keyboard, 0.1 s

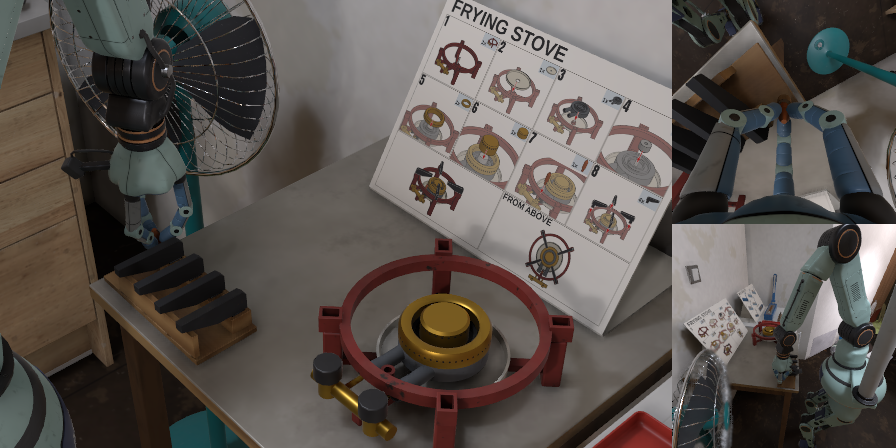R -243 863 1105, 0 100 0, 39 0 92, 7, tips 0 -12 146, 10 6 146, -9 5 146. Base. Camera 909, 0 61 79, 100 1 0

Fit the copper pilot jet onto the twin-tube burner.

> d1 r11 s1 x7
